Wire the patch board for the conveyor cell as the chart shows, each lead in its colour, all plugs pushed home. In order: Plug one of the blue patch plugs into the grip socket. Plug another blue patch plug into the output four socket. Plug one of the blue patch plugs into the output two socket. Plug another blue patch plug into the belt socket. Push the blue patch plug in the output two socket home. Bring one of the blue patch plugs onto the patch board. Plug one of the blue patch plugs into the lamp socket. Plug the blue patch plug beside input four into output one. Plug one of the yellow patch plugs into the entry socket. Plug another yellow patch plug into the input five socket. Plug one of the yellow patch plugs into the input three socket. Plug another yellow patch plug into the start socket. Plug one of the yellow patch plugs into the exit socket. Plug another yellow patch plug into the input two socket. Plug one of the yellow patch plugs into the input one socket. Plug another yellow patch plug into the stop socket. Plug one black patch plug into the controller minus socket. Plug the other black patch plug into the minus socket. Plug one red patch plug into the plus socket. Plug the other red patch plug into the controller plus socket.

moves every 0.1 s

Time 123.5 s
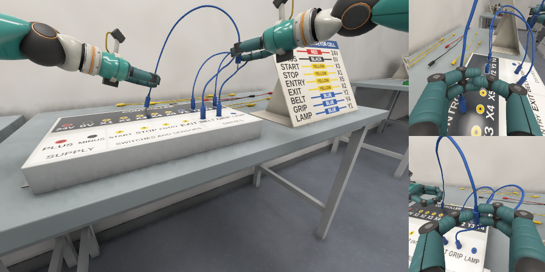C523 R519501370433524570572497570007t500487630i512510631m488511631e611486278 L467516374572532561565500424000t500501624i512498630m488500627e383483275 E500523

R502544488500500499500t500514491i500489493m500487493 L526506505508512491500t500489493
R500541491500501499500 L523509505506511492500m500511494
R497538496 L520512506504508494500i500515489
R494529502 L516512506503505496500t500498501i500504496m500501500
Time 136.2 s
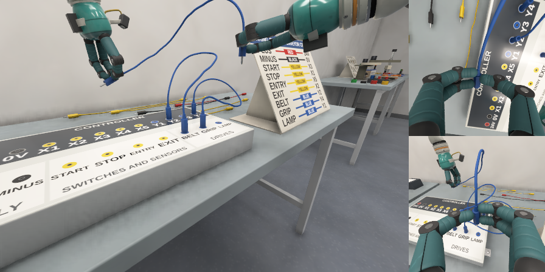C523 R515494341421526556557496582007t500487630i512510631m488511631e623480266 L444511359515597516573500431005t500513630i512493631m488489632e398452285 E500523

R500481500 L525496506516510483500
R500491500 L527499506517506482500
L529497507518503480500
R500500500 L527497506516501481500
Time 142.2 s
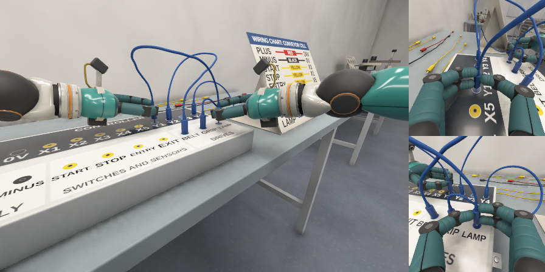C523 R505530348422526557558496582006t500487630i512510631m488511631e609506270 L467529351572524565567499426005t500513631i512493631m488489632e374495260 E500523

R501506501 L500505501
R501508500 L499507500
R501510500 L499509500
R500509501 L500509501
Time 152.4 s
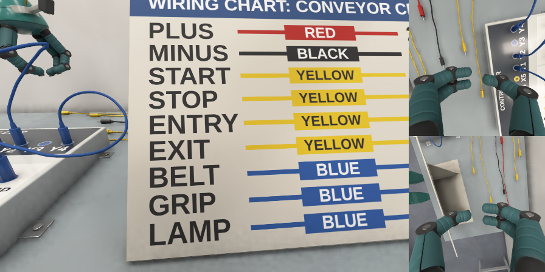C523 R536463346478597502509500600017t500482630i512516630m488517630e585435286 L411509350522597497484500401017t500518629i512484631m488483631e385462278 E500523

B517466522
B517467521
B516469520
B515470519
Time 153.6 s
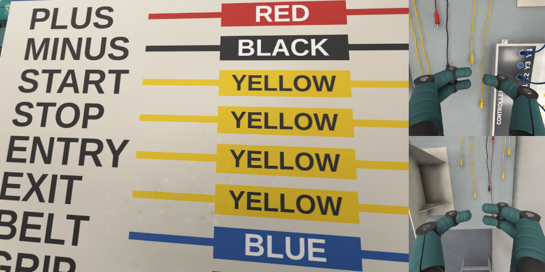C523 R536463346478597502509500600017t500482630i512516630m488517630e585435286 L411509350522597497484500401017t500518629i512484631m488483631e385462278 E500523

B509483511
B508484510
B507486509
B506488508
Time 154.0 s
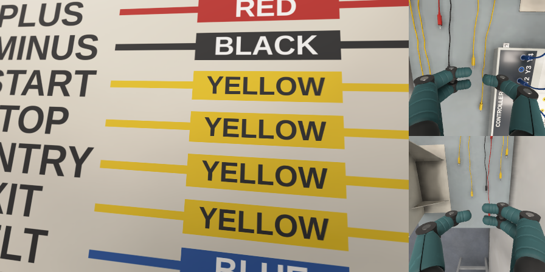C523 R536463346477597502509500600017t500482630i512516630m488517630e585435287 L411509350522597497484500401017t500518629i512484631m488483631e385462278 E500523

B505489507
B504491506
B503493504
B503495503
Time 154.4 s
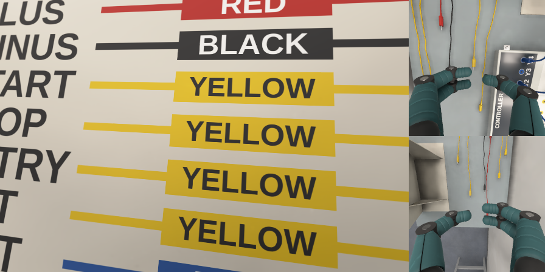C523 R536463346477597502509500600017t500482630i512516630m488517630e586435287 L411509350522597497484500401017t500518629i512484631m488483631e386462278 E500523

B502496502
hold
hold
hold
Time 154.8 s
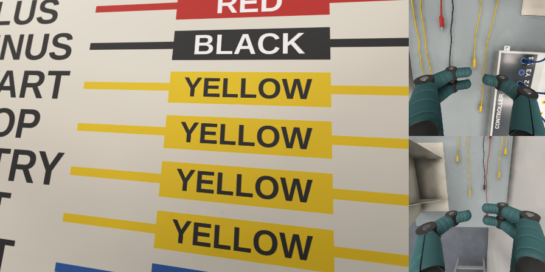C523 R536463346477597502509500600017t500482630i512516630m488517630e586435287 L411509350522597497484500401017t500518629i512484631m488483631e386462279 E500523

hold
hold
hold
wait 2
R497515498500500498500t500497500i500503500m500503500 Lt500503500i500497500m500497500
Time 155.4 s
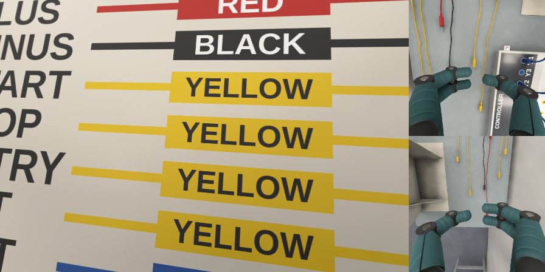C523 R536463346478597502509500600017t500482630i512516630m488517630e586435287 L411509350522597497484500401017t500518629i512484631m488483631e386462278 E500523

R494532496499501495500
R492544494499502493500m500502500 Lm500498500
R490549494499502492500
R489552493499501491500e499513505
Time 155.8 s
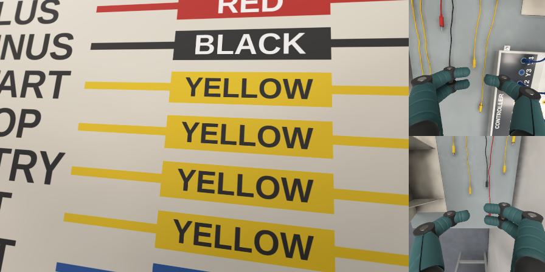C523 R533481344487599501511500599022t500480630i512519631m488519631e588442289 L411509350522597497484500401022t500520629i512481631m488481631e386462278 E500523

R489553493499501491500
R490552493499502492500
R490552493499502492500 L501502500500500501500
R489553493499501492500 L505515501501500506500
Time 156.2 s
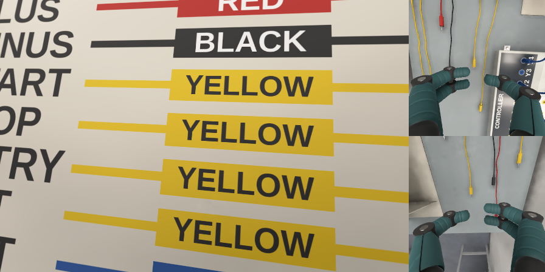C523 R528504340501600500513500599023t500480630i512519631m488519631e585449293 L411509350522598497484500401023t500520629i512481631m488481631e386462279 E500523

R489553493499501492500 L509529501502500512500
R490553493499502491500e482519509 L513541502503500517500
R490552493499502492500e479519509 L515547502504500520500
R491550494499501493500 L514548502503500519500
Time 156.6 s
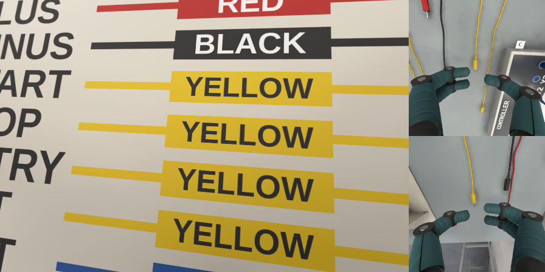C523 R524528337514599498516500599023t500480630i512519631m488519631e577458297 L416526351497600501484500401023t500521629i512481631m488481631e389467281 E500523

R492546495499501494500 L512546501503500516500
R494537497500501496500 L508537501502500511500
R497527498500500498500 L504526500501500505500
R499513499 L502514500501500502500
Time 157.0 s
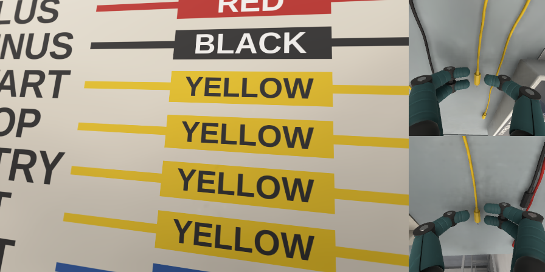C523 R522545335520598496517500599023t500480630i512519631m488519631e570468299 L419542352480598503484500401023t500521629i512481631m488481631e394474285 E500523

R500504500
hold
hold
R507504498 L493504501
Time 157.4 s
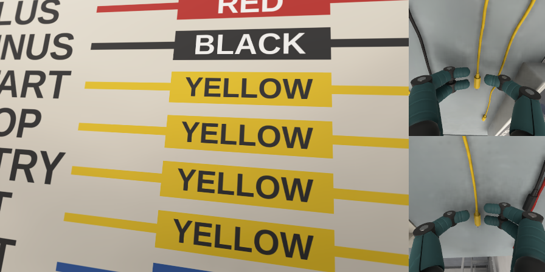C523 R522546335520598496516500599023t500480630i512519631m488519631e570468299 L419544352479598504484500401023t500521629i512481631m488481631e394474285 E500523

R513508496500499500500 L487509501
R513510497 L487510501e497501498
R510509498 L490508501
R506505499 L494504501
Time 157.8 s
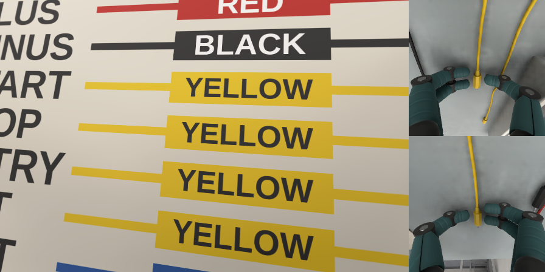C523 R527550334520598497515500599022t500480630i512519630m488519631e575470298 L414547352480598504484500401023t500521629i512481631m488481631e393475284 E500523

hold
hold
Ri500502502 L500501500i500499500
hold
hold
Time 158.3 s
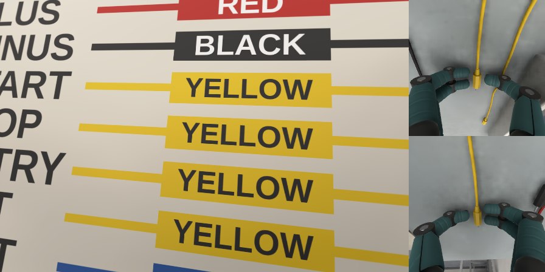C523 R527550334520598497515500599022t500479630i512518629m488519631e575470298 L413548352480598504484500401023t500521629i512481630m488481631e393475284 E500523

R498500500t500506500i500497502m500495500 L502499500t500495500i500505500m500505500
R496498500t500505500 L504499500
Rt500505500i500496501m500495500 L503499500t500495500m500505500
Rt500503500i500495500m500495500 Lt500497500i500505500m500505500
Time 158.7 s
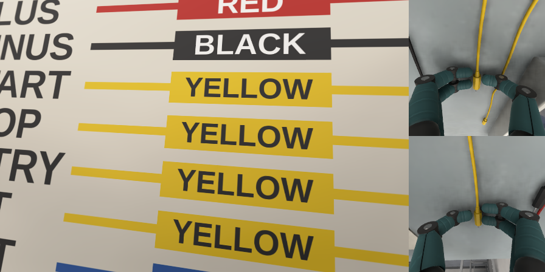C523 R526549334520598497516500599013t500485630i512515631m488515631e574470298 L414548352479598504484500401013t500516629i512486630m488486631e393475284 E500523

Rt500503500i500495500m500495500 Lt500497500i500505500m500505500
Rt500503500i500495500m500495500 Lt500497500i500505500m500505500
Rt500503500i500495500m500501500 Lt500497500i500505500m500505500
Rt500498500i500495500 Lt500501500i500505500m500500499
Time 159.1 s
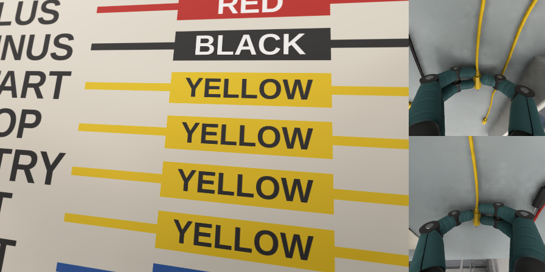C523 R526549334520598497515500599007t500487630i512510631m488512631e574470298 L414547352479598504484500401007t500514630i512490631m488489632e393475284 E500523

Rt500500499i500499499m500499499 Lt500497498i500502499m500503498
Rt500507495i500494496m500492497 Lt500489493i500508495m500510494
Rt500515490i500490492m500486493 Lt500482488i500513491m500515491
R500499501t500519487i500486491m500484491 L500499500t500481486i500514490m500517490
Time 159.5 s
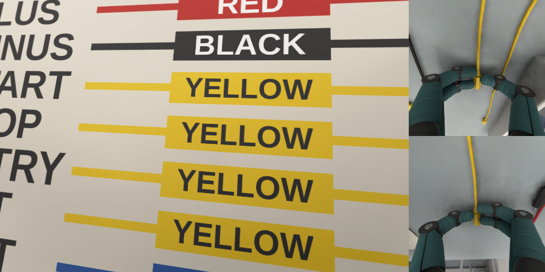C523 R526549334520598497516500599006t500487629i512508629m488512630e574470298 L414547352479598504484500401006t500514630i512492630m488489631e393475284 E500523

R499494501 L501494500t500481486i500514491
R497487501m500483491e497490501 L503488500t500480486
R493480501t500519486i500486491m500482490 L507480499m500518490
R489475501 L511474499500499500500
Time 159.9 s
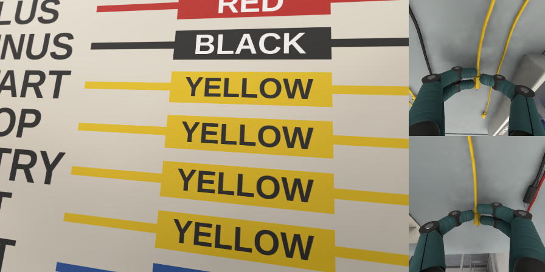C523 R524542335520598497516500599005t500487630i512508630m488512631e573466298 L416541352479598504484500401006t500513630i512492630m488489631e393473284 E500523

R483468503500501501500 L518468499499498499500
R479463505501502503500 L525465500499498497500
R479459507502505509500 L529465505499495492500t500480485i500515490m500519489
R483458509503508515500e510482496 L531466510499490487500
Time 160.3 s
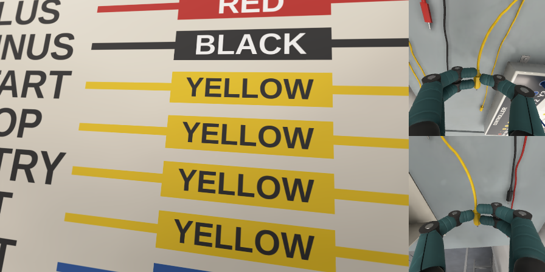C523 R515526337510599498521500598005t500487630i512508630m488512631e570460299 L428526353488599501491500400005t500513630i512492631m488489631e396468287 E500523

R487459511505510518500 L532468514499487484500
R488458512506511520500 L531469517499487482500
R489460511507512521500 L531471517500486481500
R489459511508512521500 L532470517502486481500e511492506
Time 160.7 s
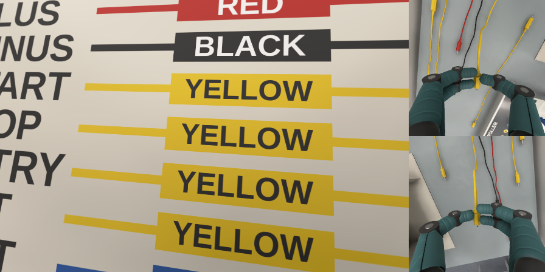C523 R509507342480598509538499592005t500487630i512508630m488512631e580454295 L443512360516599502512500401005t500513631i512492631m488489632e404465290 E500523

R489459511509512521500e524491490 L531470517503486482500
R489459511510512521500e523491489 L531470517504485482500
R488459511511512520500 L532470517505486481500
R488461511512512519500 L532471516506486482500
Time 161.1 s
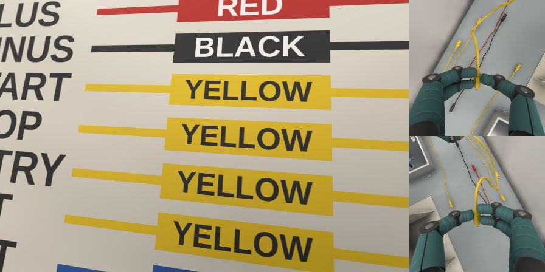C523 R503489348455585530555500584005t500487630i512508630m488512631e589451291 L458498368541590514533500406005t500513631i512492631m488489632e407462292 E500523

R488461511513512518500 L531472516507486482500
R488461510513512517500 L531471516508486483500
R489465508512510515500 L527475513508487485500
R491473507510508512500 L522480510507490488500
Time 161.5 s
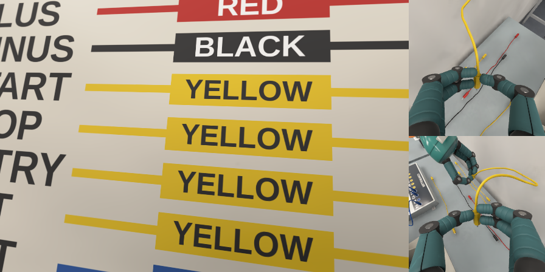C523 R498472353444565552568500573005t500487630i512508630m488512631e594449288 L471486375556576533551500414005t500513631i512492631m488489632e405463291 E500523

R495485504506505507500 L512489506504495493500
L504496502
R500500501
Re501498499
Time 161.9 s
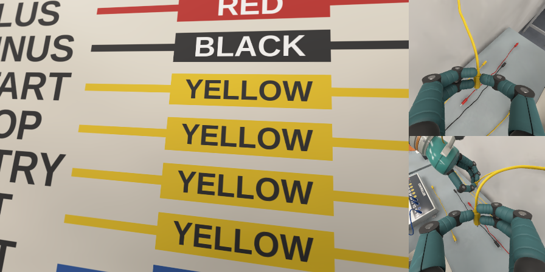C523 R497469353443560556570500571005t500487630i512508630m488512631e595448288 L473484376558573537554500416005t500513631i512492631m488489632e405464291 E500523

R500500500
hold
hold
hold
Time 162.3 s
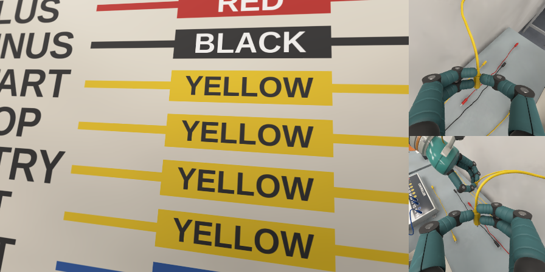C523 R497469353443560556570500571005t500487630i512508630m488512631e595447288 L473484376558573537553500415005t500513631i512492631m488489632e405463291 E500523

R500502500 L500501501
L500502501
R500501501 L500501500
hold
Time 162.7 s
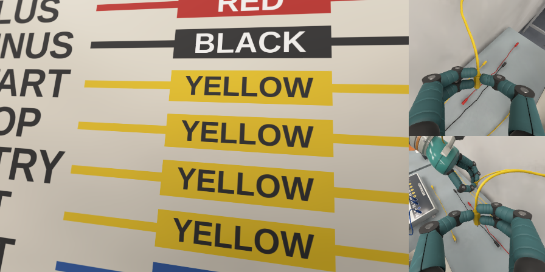C523 R497469354443561556570500571005t500487630i512508630m488512631e595447288 L473484376558573536553500415005t500513631i512492631m488489632e405464291 E500523

R500500500
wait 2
B499501499
B499503499
B498505498
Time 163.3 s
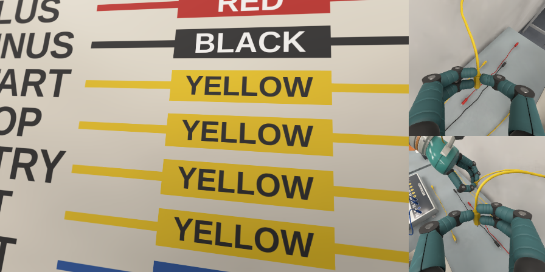C523 R497469354443560556570500571005t500487630i512508630m488512631e595447288 L473484376558573537553500415005t500513631i512492631m488489632e405464291 E500523

B497506497
B496507497
B495509496
B495511495
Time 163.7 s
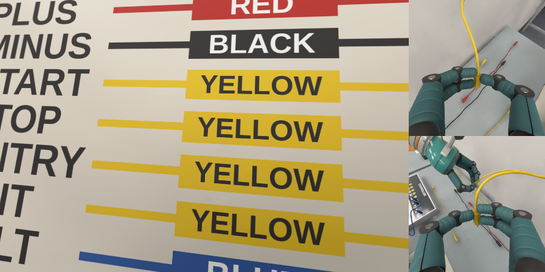C523 R497469354443560556570500571005t500487630i512508630m488512631e595447288 L473484376558573536553500415005t500513631i512492631m488489632e405464291 E500523

B494513494
B493514494
B492515493
B492517493
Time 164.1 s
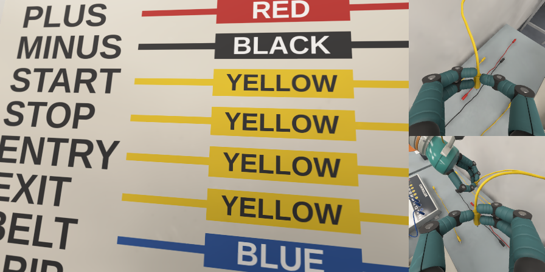C523 R497469354443561556570500571005t500487630i512508630m488512631e595447288 L473484376558573536553500415005t500513631i512492631m488489632e405464291 E500523

B491518492
B490520491
B490521490
B489522490
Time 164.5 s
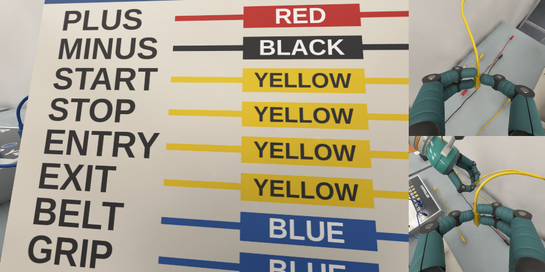C523 R497469354443561556570500571005t500487630i512508630m488512631e595447288 L473484376558573537553500415005t500513631i512492631m488489632e405464291 E500523

B488524490
B488525489
B488527488
B487528488
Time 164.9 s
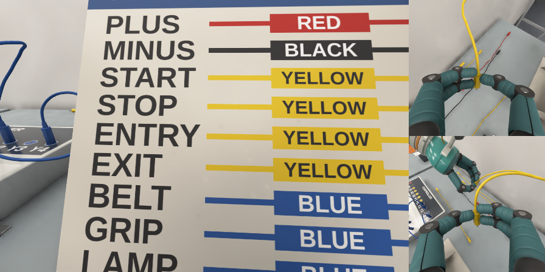C523 R497469354443560556570500571005t500487630i512508630m488512631e595447288 L473484376558573537553500415005t500513631i512492631m488489632e405464291 E500523

B486529487
B485530486
B485531486
B485532486
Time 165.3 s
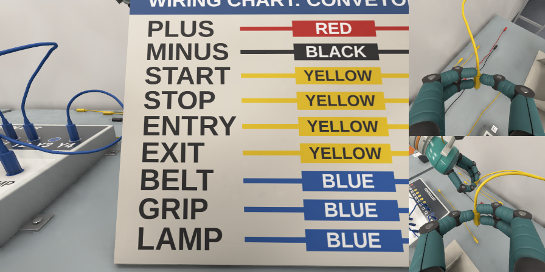C523 R497469354443560556570500571005t500487630i512508630m488512631e595447288 L473484376558573537553500415005t500513631i512492631m488489632e405464291 E500523

B484533486
B483533485
B483534484
B483536484
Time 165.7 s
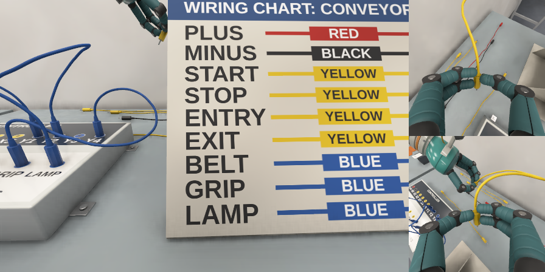C523 R497469354443560556570500571005t500487630i512508630m488512631e595447288 L473484376558573537553500415005t500513631i512492631m488489632e405464291 E500523

B483537484
B482537484
R500500500 B482537483
B482538483
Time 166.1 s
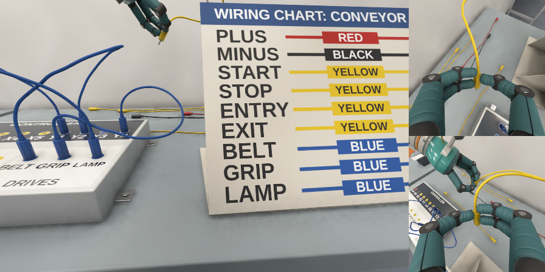C523 R497469354443561556570500571005t500487630i512508630m488512631e595447288 L473484376558573536553500415005t500513631i512492631m488489632e405464291 E500523

B481539483
B481539482
B481540482
B481540482
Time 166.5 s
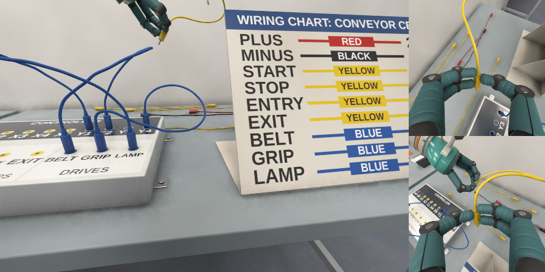C523 R497469354443560556570500571005t500487630i512508630m488512631e595447288 L473484376558573537553500415005t500513631i512492631m488489632e405464291 E500523

B481540482
B481540482
B481541482
B480541482
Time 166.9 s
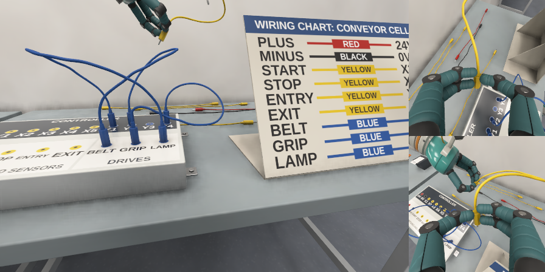C523 R497469354443560556570500571005t500487630i512508630m488512631e595447288 L473484376558573537553500415005t500513631i512492631m488489632e405464291 E500523

B480540482
B481540482
B481540482
B481540482
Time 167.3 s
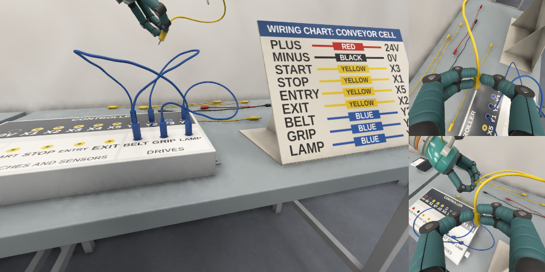C523 R497469354443560556570500571005t500487630i512508630m488512631e595447288 L473484376558573537553500415005t500513631i512492631m488489632e405464291 E500523

B481540483
B481540483
B481539483
B481539482
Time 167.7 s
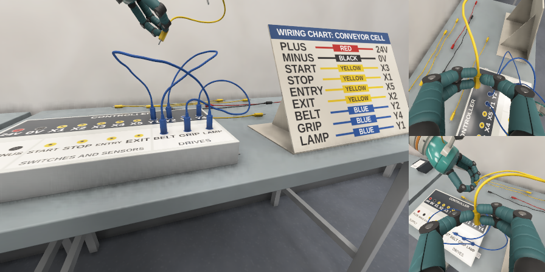C523 R497469354443561556570500571005t500487630i512508630m488512631e595447288 L473484376558573537553500415005t500513631i512492631m488489632e405464291 E500523

B482538483
B482537483
B482537484
B483536484
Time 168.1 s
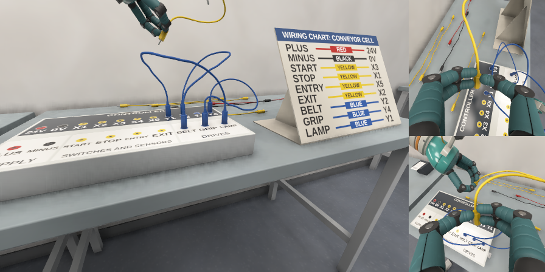C523 R497469354443560556570500571005t500487630i512508630m488512631e595447288 L473484376558573536553500415005t500513631i512492631m488489632e405464291 E500523

B483535484
B483535484
B484534485
B484533486
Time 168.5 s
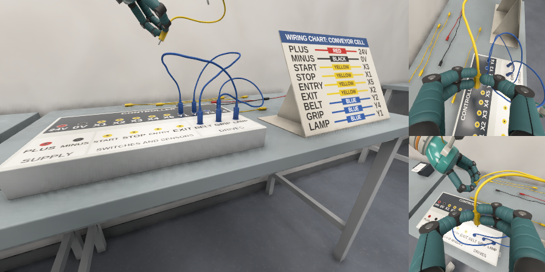C523 R497469354443560556570500571005t500487630i512508630m488512631e595448288 L473484376558573537553500415005t500513631i512492631m488489632e405464291 E500523

B484532486
B485531486
B486529487
B486528487
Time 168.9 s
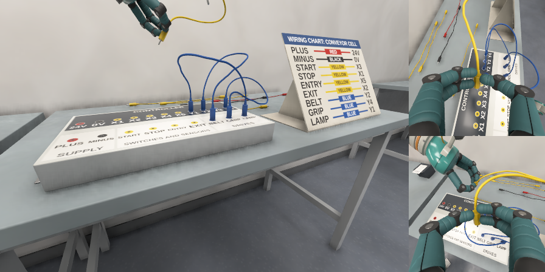C523 R497469354443560556570500571005t500487630i512508630m488512631e595447288 L473484376558573537553500415005t500513631i512492631m488489632e405464291 E500523

B487528488
B487527488
B488525489
B489523489
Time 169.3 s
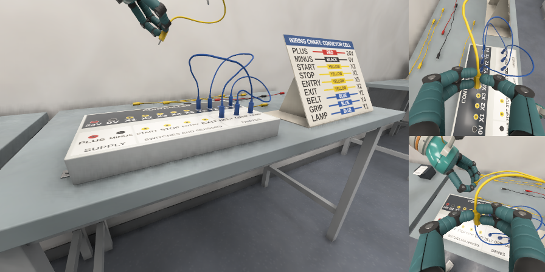C523 R497469354443561556570500571005t500487630i512508630m488512631e595447288 L473484376558573537553500415005t500513631i512492631m488489632e405464291 E500523

B489522490
B490521491
B490520491
B491518492
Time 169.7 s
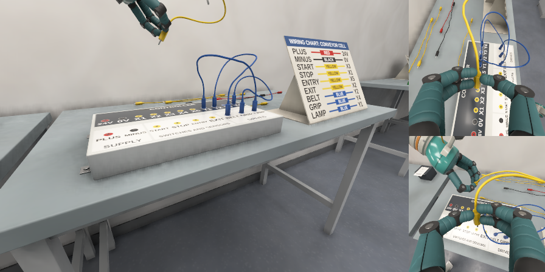C523 R497469354443561556570500571005t500487630i512508630m488512631e595447288 L473484376558573537553500415005t500513631i512492631m488489632e405464291 E500523

B492516493
B493515493
B493514494
B494512495
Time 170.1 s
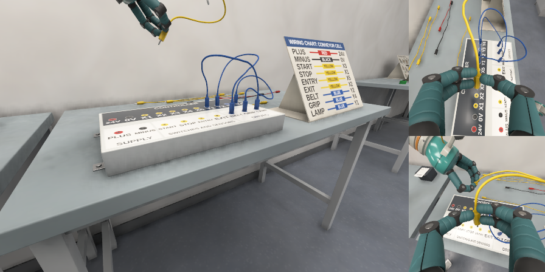C523 R497469354443561556570500571005t500487630i512508630m488512631e595447288 L473484376558573536553500415005t500513631i512492631m488489632e405464291 E500523

B495510495
B496509496
B496508497
B497506497
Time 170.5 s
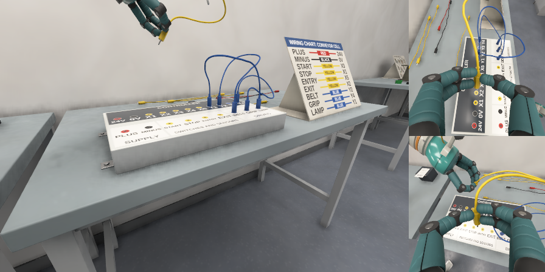C523 R497469354443561556570500571005t500487630i512508630m488512631e595447287 L473484376558573536553500415005t500513631i512492631m488489632e405464291 E500523

B498504498
B499502499
hold
hold
